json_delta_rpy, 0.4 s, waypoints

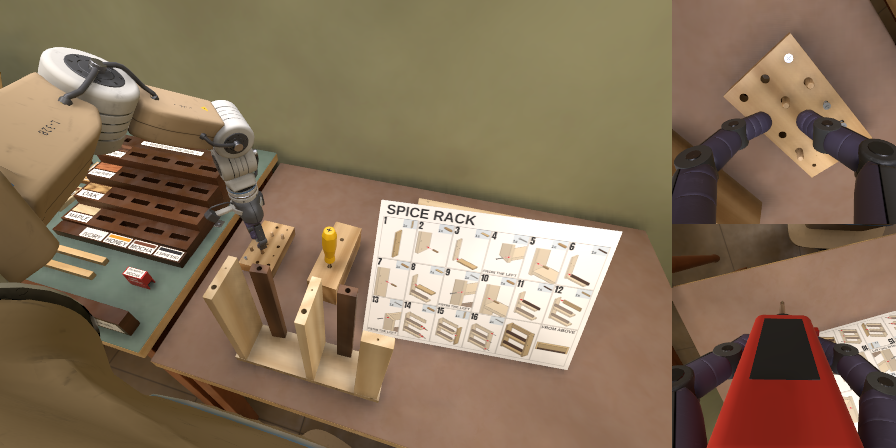R 329 -260 372, 0 0 -100, 0 100 0, 34, tips 0 -27 145, 0 24 146. L 410 460 91, 0 0 -100, 42 91 0, 18, tips 0 17 146, 0 -17 147. Base. Camera 85 42 696, 57 35 -74, 52 -86 0

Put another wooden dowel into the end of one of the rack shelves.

{"right": {"position": {"x": 0.0, "y": -0.5, "z": 0.6}, "grip": 0.15, "thumb": {"thumb_x": 0.0, "thumb_y": 39.7, "thumb_z": -20.1}, "index": {"index_x": 0.0, "index_y": -52.0, "index_z": -36.0}}, "left": {"position": {"x": 3.6, "y": -1.0, "z": -44.2}, "rotation": {"roll": 0.1, "pitch": -0.1, "yaw": 0.1}, "thumb": {"thumb_x": 0.0, "thumb_y": 0.1, "thumb_z": 0.0}, "index": {"index_x": 0.0, "index_y": 0.3, "index_z": 0.1}}}
